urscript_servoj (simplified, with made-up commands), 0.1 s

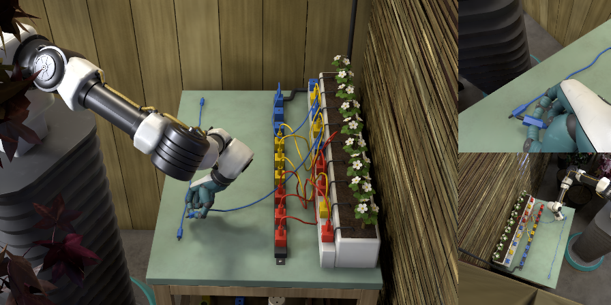R joints -39 76 108 98 -66 -44, 135 -412 57, -61 -5 -79, 40 84 -36, 1, tips 18 34 107, 19 56 107, 7 45 63, -11 43 56, -22 42 51. Torso joints 439. Base. Camera -771 -1081 1242, 65 40 -65, 49 -87 -4
servoj([-0.6820, 1.3222, 1.8823, 1.7149, -1.1546, -0.7753])
rq_move(251)
set_thumb([0.018, 0.034, 0.107])
set_index([0.019, 0.056, 0.107])
set_middle([0.007, 0.045, 0.063])
set_ring([-0.011, 0.043, 0.056])
set_little([-0.022, 0.042, 0.051])
set_torso([0.439])
set_base([0.000, 0.000, 0.0000])

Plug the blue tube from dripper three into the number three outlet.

servoj([-0.6793, 1.3192, 1.8819, 1.7131, -1.1586, -0.7749])
rq_move(255)
set_thumb([0.020, 0.046, 0.100])
set_index([0.021, 0.046, 0.102])
set_middle([0.007, 0.044, 0.063])
set_ring([-0.010, 0.043, 0.056])
set_base([0.002, 0.001, 0.0017])
